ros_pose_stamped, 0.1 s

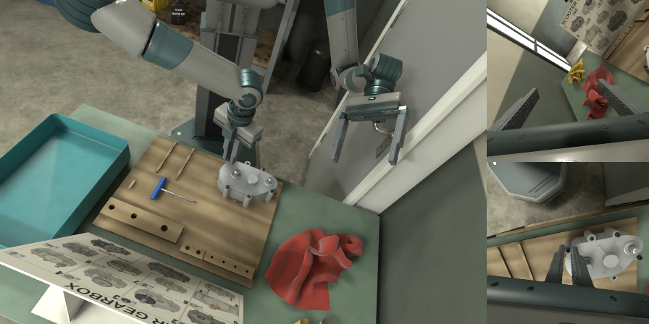R 527 1 76, 0 0 -100, 66 75 0, 15. L 643 289 268, 88 -32 -36, -48 -55 -68, 128. Base. Camera 1041 -102 757, -58 17 -79, 4 98 18
right_pose: {position: {x: 0.5266, y: 0.0010, z: 0.0762}, orientation: {x: 0.353, y: 0.936, z: -0.001, w: 0.003}}
right_gripper: {position: 0.0145}
left_pose: {position: {x: 0.6430, y: 0.2887, z: 0.2683}, orientation: {x: -0.688, y: 0.454, z: -0.550, w: 0.133}}
left_gripper: {position: 0.1280}
base: {forward: 0.0000, left: 0.0000, turn_left: 0.000}

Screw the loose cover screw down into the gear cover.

right_pose: {position: {x: 0.5265, y: 0.0012, z: 0.0760}, orientation: {x: 0.016, y: 1.000, z: 0.000, w: 0.002}}
left_pose: {position: {x: 0.6429, y: 0.2887, z: 0.2679}, orientation: {x: -0.689, y: 0.455, z: -0.549, w: 0.133}}
base: {forward: 0.0002, left: 0.0000, turn_left: 0.000}
